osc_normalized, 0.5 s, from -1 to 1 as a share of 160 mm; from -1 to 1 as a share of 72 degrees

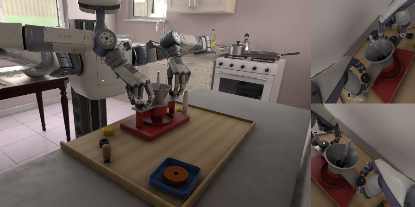R 473 -125 960, -1 12 -99, 94 33 3, 37, tips 15 22 124, 24 73 126, 6 73 125, -10 41 59, -22 40 54. L 459 65 961, 0 -11 -99, -93 36 -4, 38, tips 14 -20 125, 23 -74 126, 6 -72 125, -10 -41 60, -22 -40 54. Base. Camera 1004 -589 1210, -66 67 -34, 70 71 3

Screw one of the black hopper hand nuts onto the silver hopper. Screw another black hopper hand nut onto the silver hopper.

[0.020, 0.004, 0.007, 0.061, -0.010, 0.056, 0.26, 0.000, 0.000, 0.000, 0.000, -0.009, 0.000, 0.000, 0.000, 0.000, 0.001, 0.004, 0.025, -0.003, 0.007, 0.027, 0.197, 0.059, 0.001, -0.065, 0.001, 0.059, 0.26, 0.000, 0.000, 0.000, 0.000, 0.000, 0.000, 0.000, 0.000, 0.000, 0.001, -0.004, 0.025, -0.003, -0.007, 0.027, 0.000, 0.000, 0.000]
